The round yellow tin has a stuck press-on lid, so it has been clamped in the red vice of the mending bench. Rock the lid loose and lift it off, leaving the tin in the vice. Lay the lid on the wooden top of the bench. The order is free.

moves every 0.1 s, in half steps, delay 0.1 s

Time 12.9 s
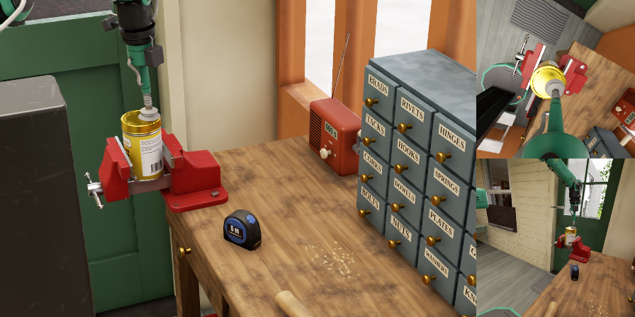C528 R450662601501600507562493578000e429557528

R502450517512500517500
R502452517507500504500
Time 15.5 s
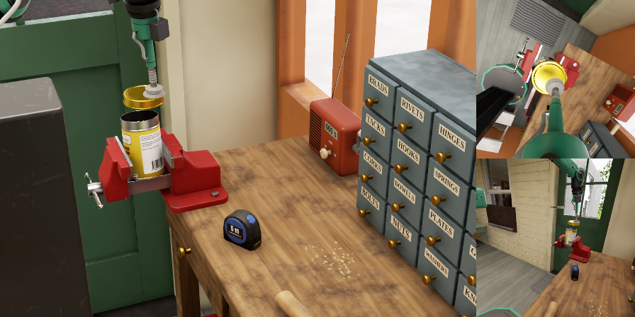C528 R455649601503599510562490578000e430551526

R589510470
R596520468498500499500
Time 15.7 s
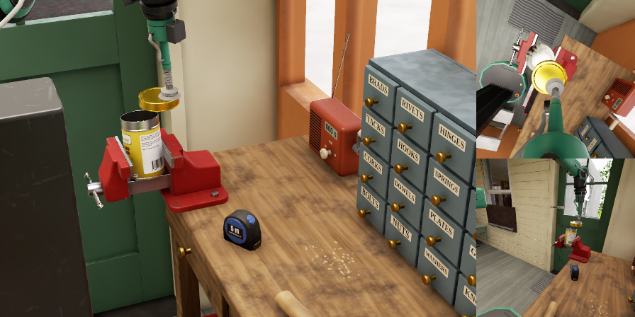C528 R464649598503599510562490577000e434551524

R595532469
R590544472500498497500
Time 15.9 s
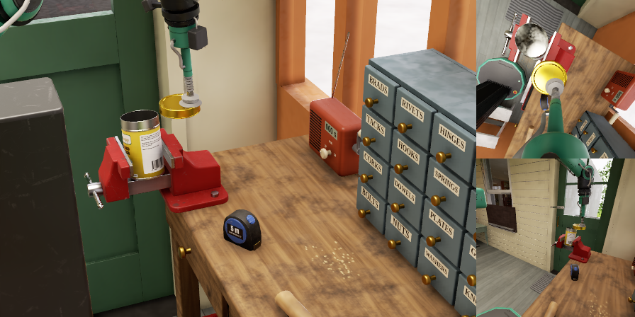C528 R474652594504600509563490577000e439552523

R581560473
R573572477
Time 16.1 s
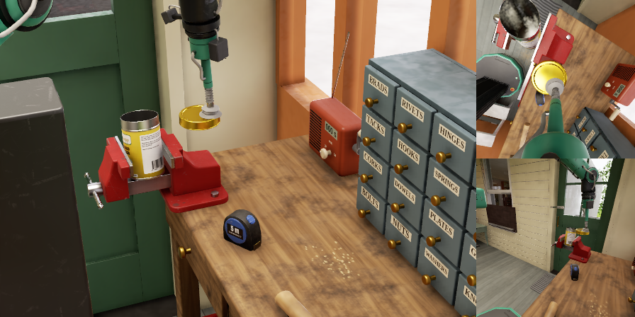C528 R484657590505599509562490578000e444556522

R562584481500500500500
R551592485
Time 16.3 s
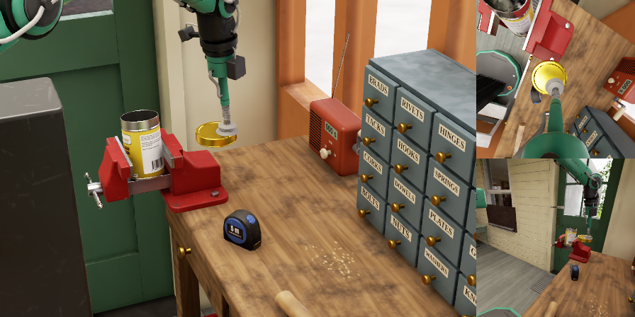C528 R491666587505599509562490578000e449562522

R537598489
R528602494
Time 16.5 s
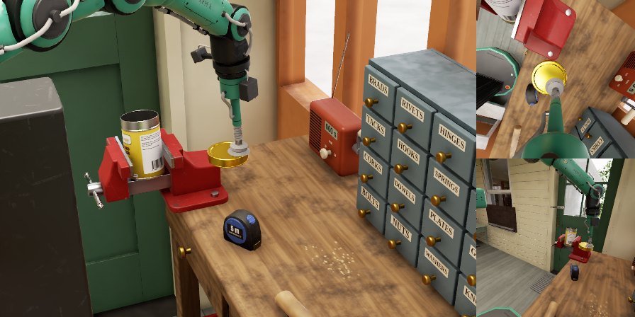C528 R496676585505600508562491578000e453571522

R520602498
R513598500500498500500
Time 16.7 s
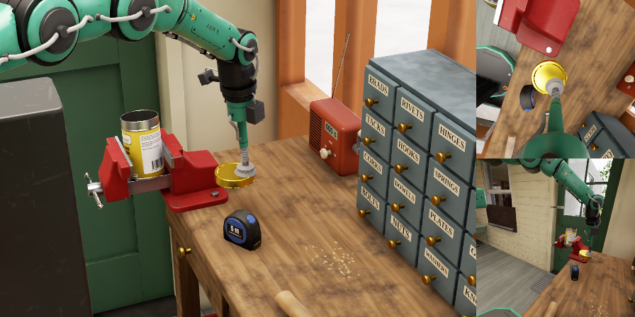C528 R499687584505600508562491578000e455580522

R509584502
R505564504
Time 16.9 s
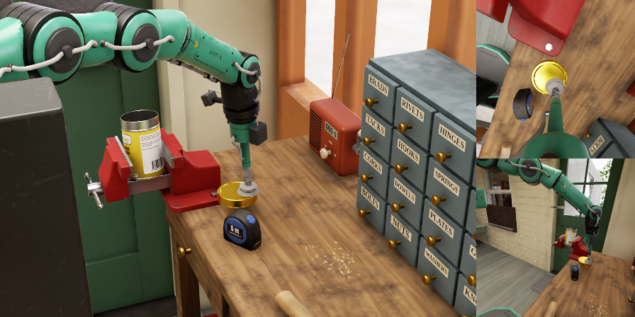C528 R500698584505600507562491578000e455592522

R505544504
R503526505
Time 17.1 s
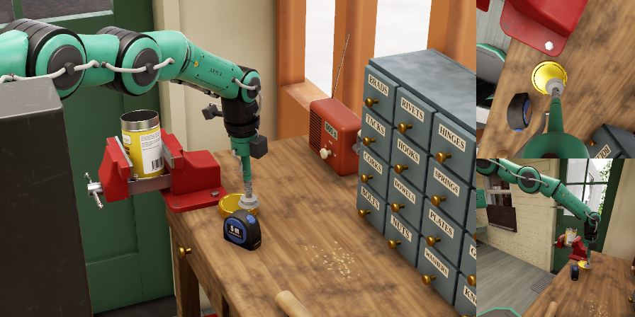C528 R500704583506600508562491578000e455601521

R503516505
R502516504
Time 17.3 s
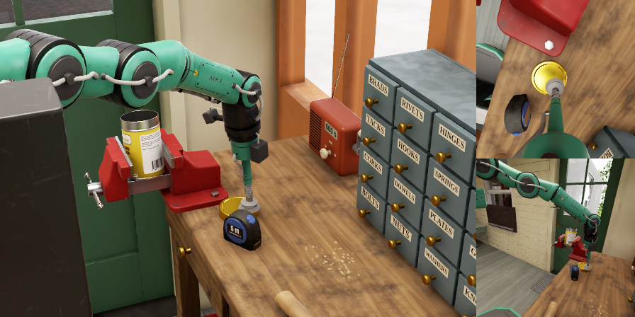C528 R500705584505600508562490578000e454606520

R502518504
hold
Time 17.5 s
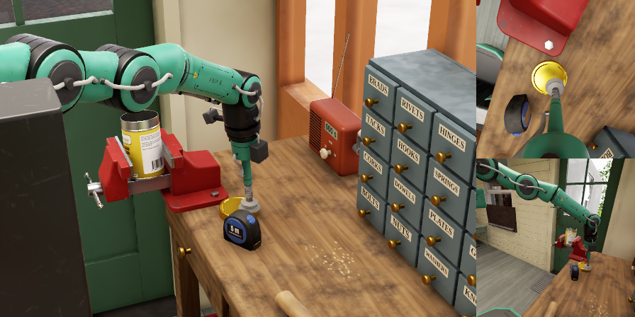C528 R500705584506600508562490578000e454608519

hold
R502516504500500500530
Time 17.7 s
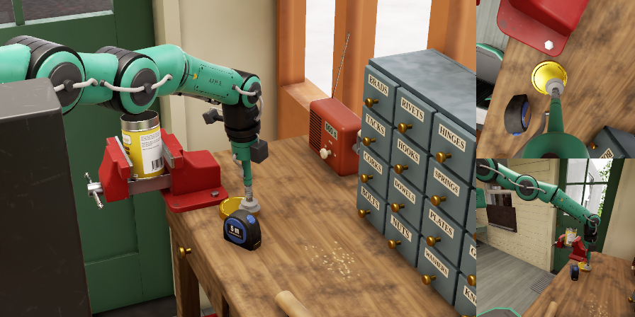C528 R500705584506600508562490578000e454609519

R502514504
R502510504
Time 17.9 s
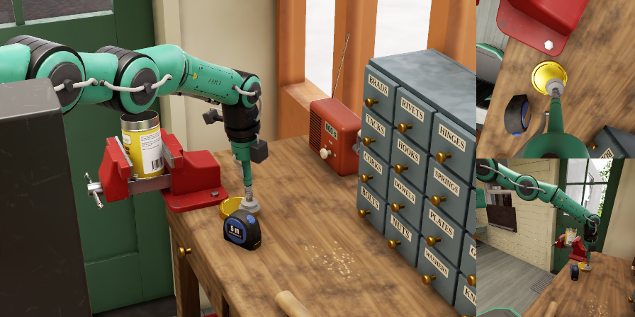C528 R500705584506600508562490578000e454608519

R502502504
R500478503
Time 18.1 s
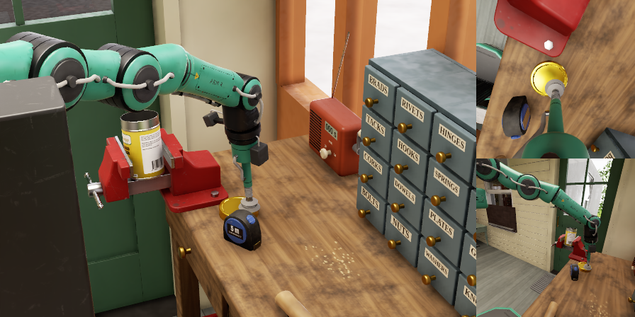C528 R500707584505600507562491578040e454607520

R495462496
R490448497504500498500e506402515
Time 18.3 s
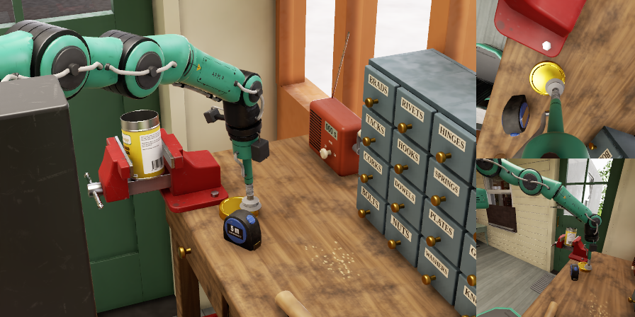C528 R501704585506600508562491578040e455603520

R485436496505500497500
R474430494509500495500
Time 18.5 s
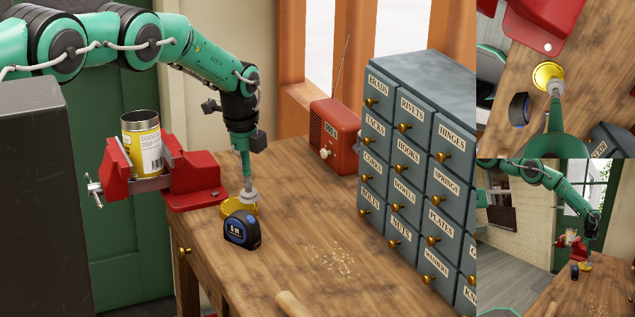C528 R500698584507599510562488578040e455592522

R460432488511500493500
R449430487514500493500
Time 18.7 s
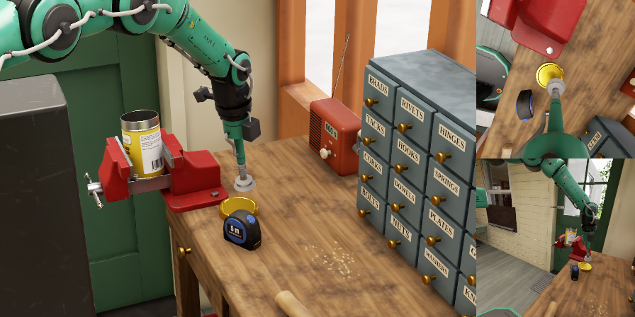C528 R496691584509599514562484577040e455578522

R435430485518500491500
R421436482520500491500
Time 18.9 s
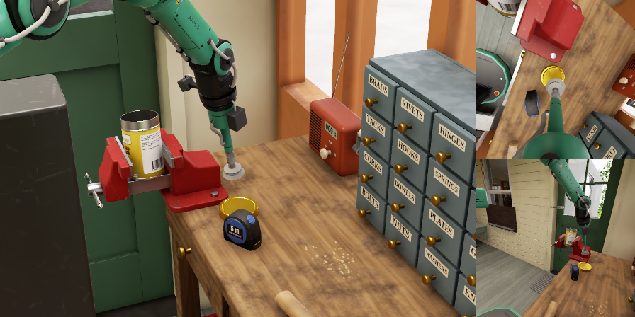C528 R490683583513597520561477576040e451565521

R410444483523500493500
R405454484526498493500
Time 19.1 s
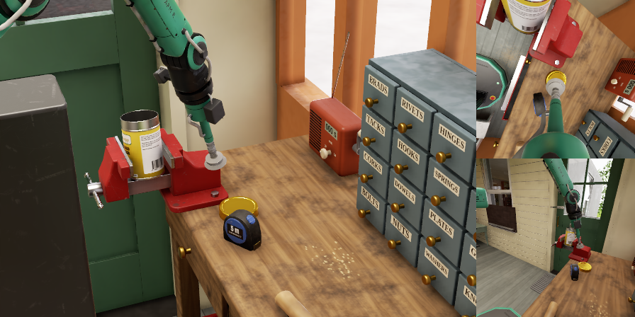C528 R481676581516595528560468573040e446553519

R400462486525498495500
R399470487525498497500
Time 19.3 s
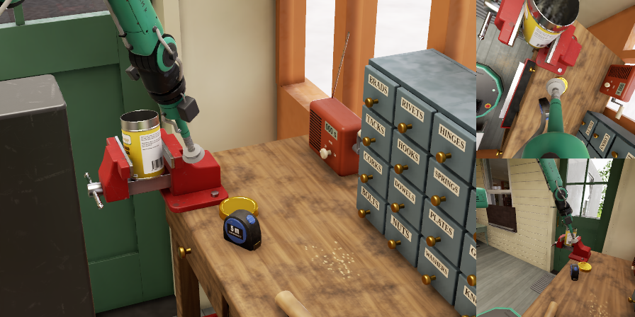C528 R470672579519591538558459570040e440544516

R395478492524498502500
R390484495522496505500
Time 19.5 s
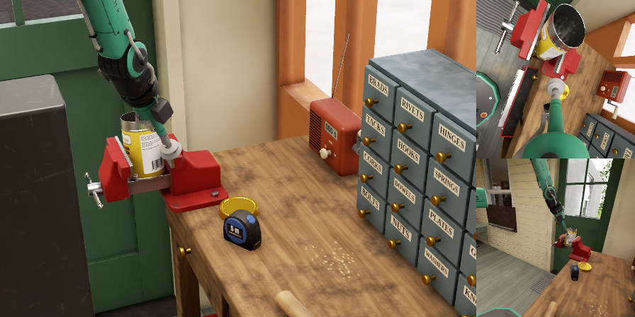C528 R459669578519587546558452566040e434540514

R395488499519496505500
R395494502513498506500
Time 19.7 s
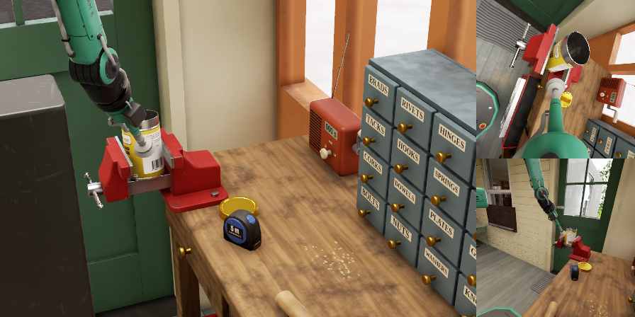C528 R447667578517583553557448563040e428537513

R397500509504500501500
R399504516502500494500
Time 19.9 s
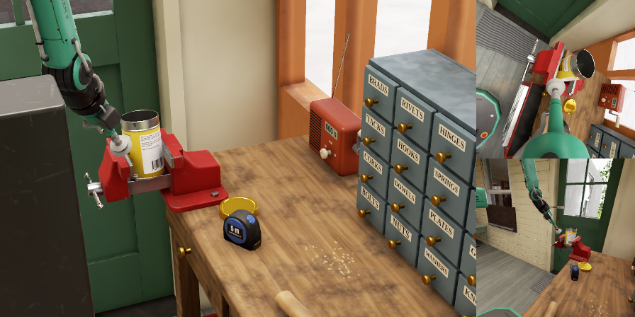C528 R436667578516581556558446561040e422537513

R402512526502502488500
R409516539503504487500
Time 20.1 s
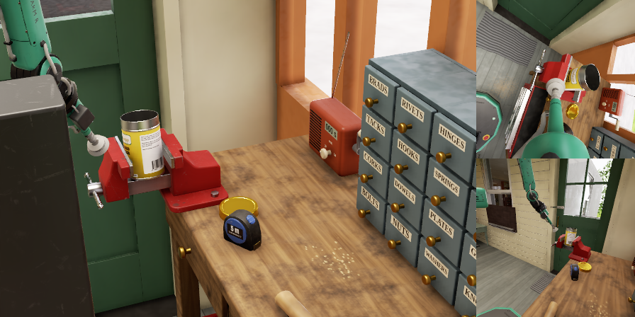C528 R424668580519580557556444560040e413537515

R419518555504506483500
R434522568504506480500
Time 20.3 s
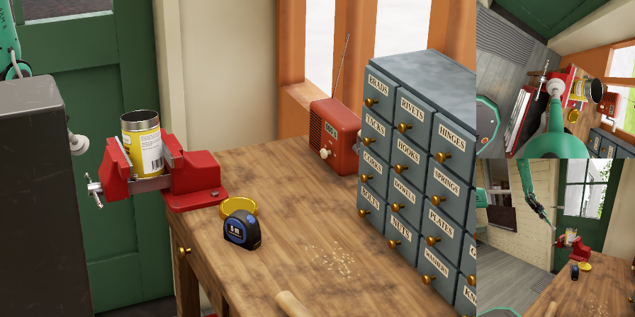C528 R414670586525578557554440559040e403541518

R457528581502506478500
R484536585501508477500
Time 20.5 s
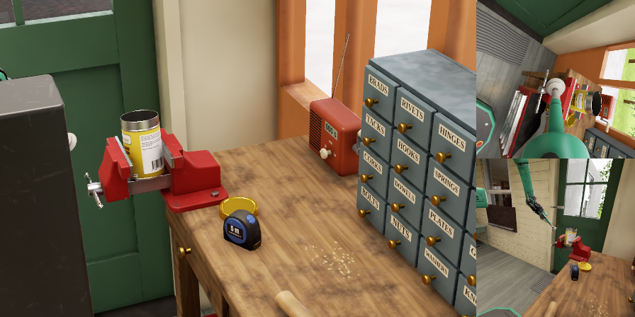C528 R407673594532575558550435557040e394547522

R518548576499508479500
R542560563498508480500
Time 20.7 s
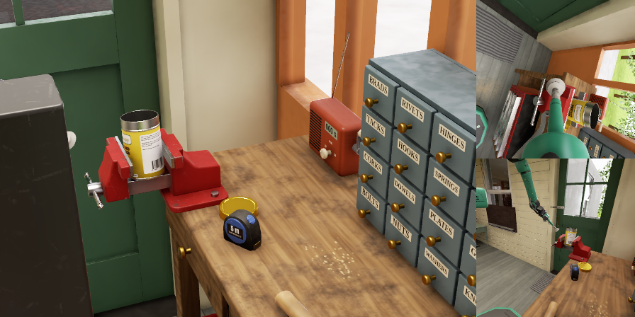C528 R405677604541572556546431556040e390556527

R558572540496506486500
R559578520496504492500
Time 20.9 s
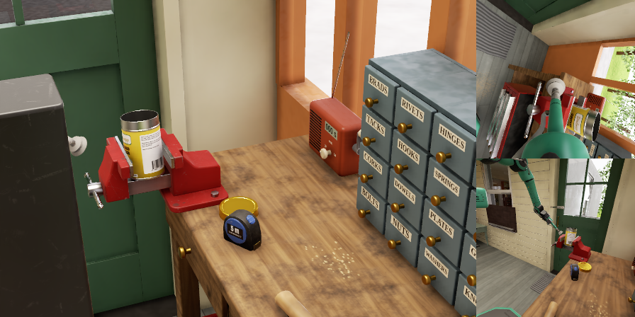C528 R410685611547570554543429555040e389567531

R550572502498502496500
R534560489
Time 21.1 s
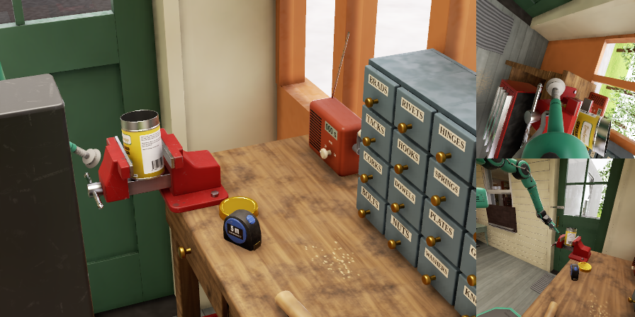C528 R416693612550570551542428556040e392578533

R520544485500500500500
R509526489
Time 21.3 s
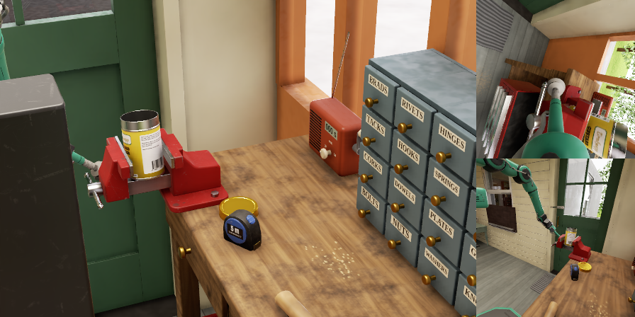C528 R419700611550570551541429556040e393584534

R505512494
hold
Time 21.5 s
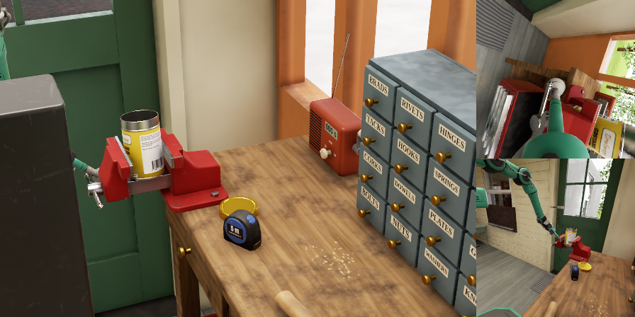C528 R420702610550570551541429556040e394587534

hold
hold
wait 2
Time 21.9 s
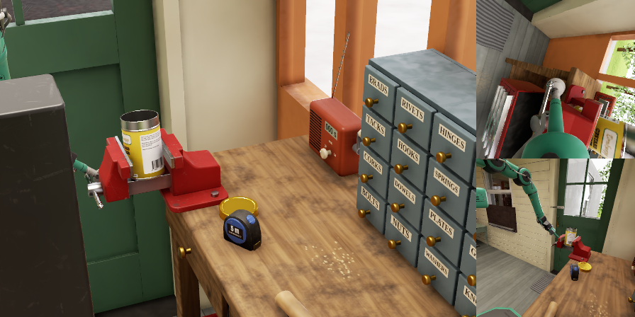C528 R420702610550570551541429556040e394587534

R503498500
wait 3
R502506501
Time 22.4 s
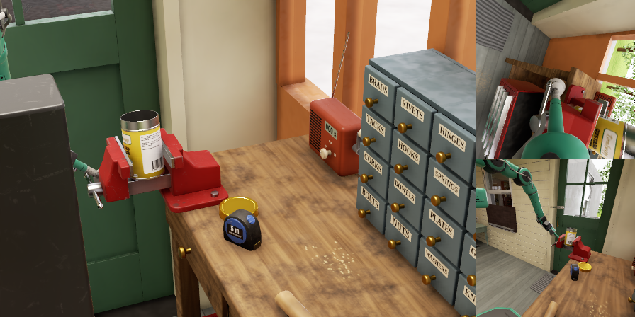C528 R420702610550570551541429556040e394587534

R500514503
R499524504
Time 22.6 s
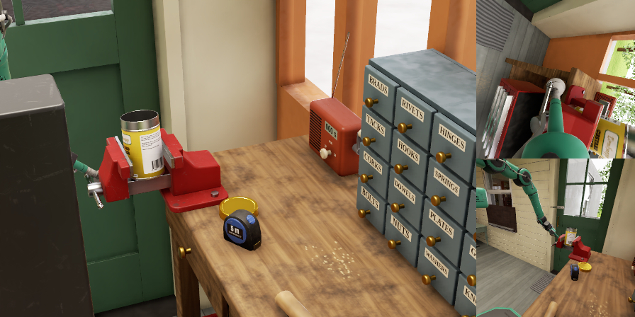C528 R420703610550570551541429556040e394588534

R497536503498500499500
R499550492495502496500
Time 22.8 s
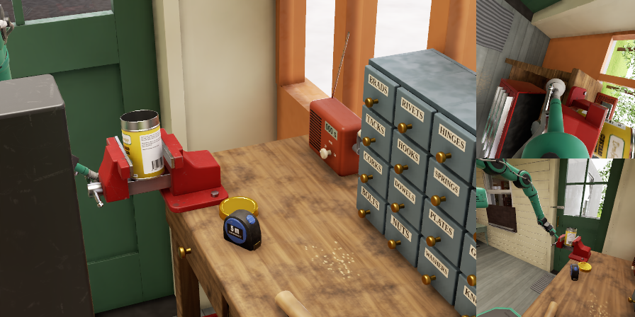C528 R420706611551570551542429556040e394590534

R502558481495502493500
R507558469494504492500
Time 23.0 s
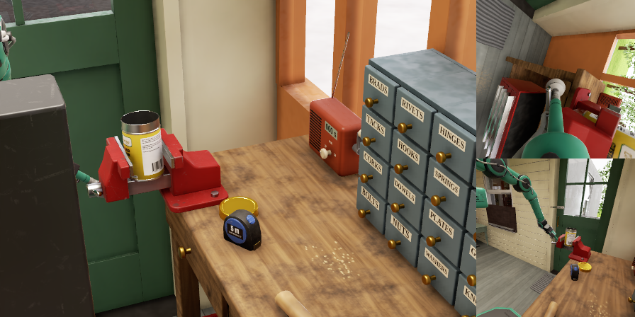C528 R421711610552570549541429557040e394596533

R511554455489506491500
R516542446488506490500
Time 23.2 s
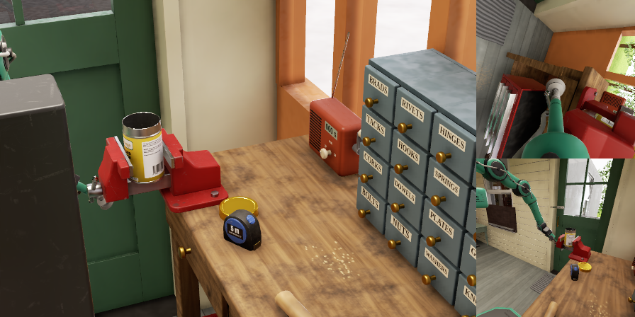C528 R422717607555570546540430559040e394603532

R519530438488506490500
R523518434488506490500
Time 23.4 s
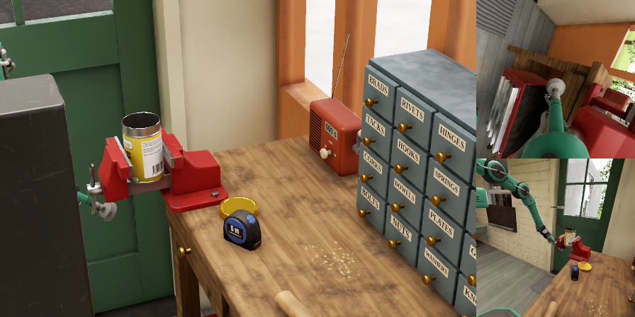C528 R423721602558570541539431561040e393606531

R526506431488506490500
R526492433486506491500
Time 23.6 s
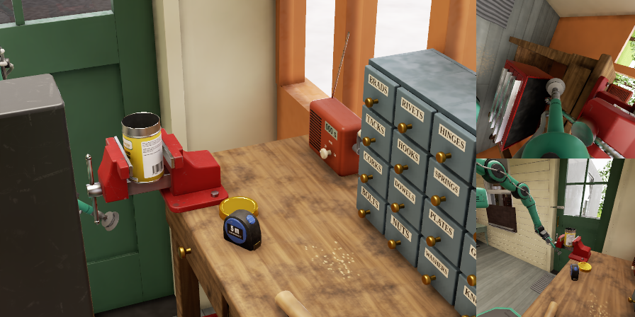C528 R425722596562570537538433564040e393606531

R524482439488506493500
R520476450491506495500
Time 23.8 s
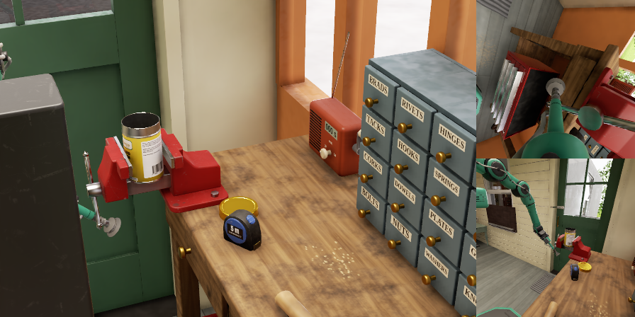C528 R428721589565570531537435566040e392604531

R516474461494504498500
R512478476
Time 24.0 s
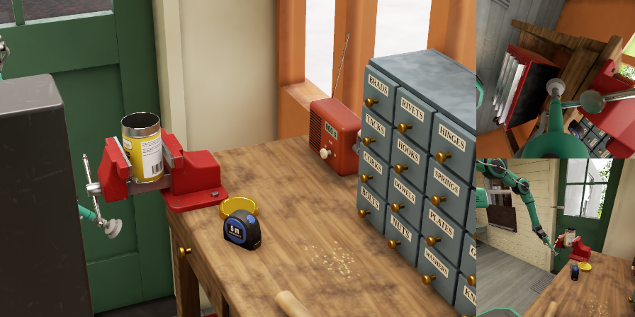C528 R429719584566570528538437568040e392600532

R509484486498500499500
R505490494
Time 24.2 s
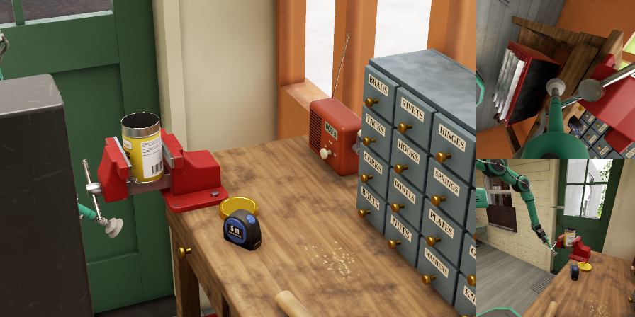C528 R430717582567569527538437568040e392596532

hold
hold
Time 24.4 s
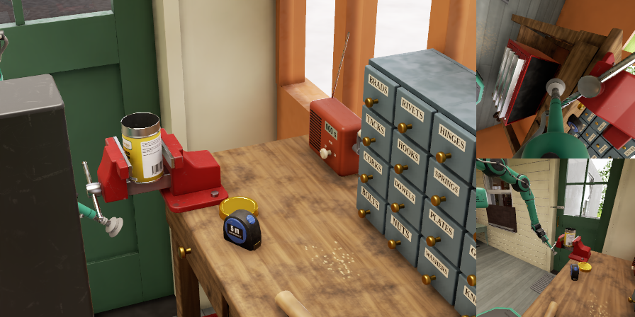C528 R430716581567569527537437568040e392596532

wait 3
R502500501
hold
R502498501
hold
hold
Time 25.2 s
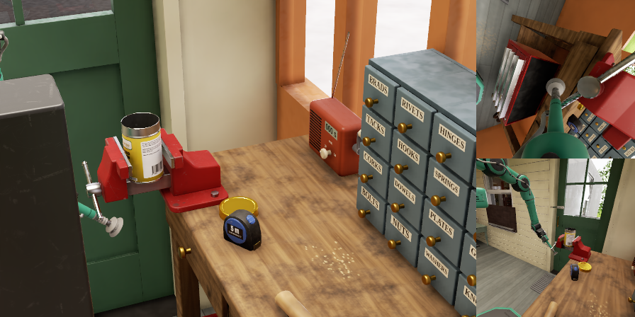C528 R430716582567569527537437568040e392596532

R505508491
R509516479497502500500
R517514457496502499500
